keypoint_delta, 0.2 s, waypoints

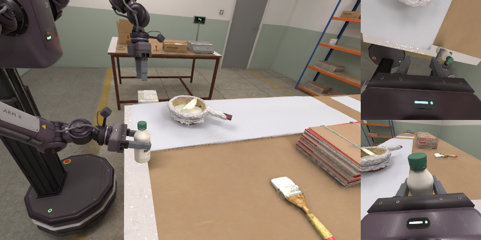R -81 408 454, 96 23 16, 20 -15 -97, 55. L -130 250 651, 6 97 -24, 47 -24 -85, 55. Camera 1311, 5 56 83, 100 -9 0

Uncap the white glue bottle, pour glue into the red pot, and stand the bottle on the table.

R488497579470511535497505559 L501510495498500499499500500
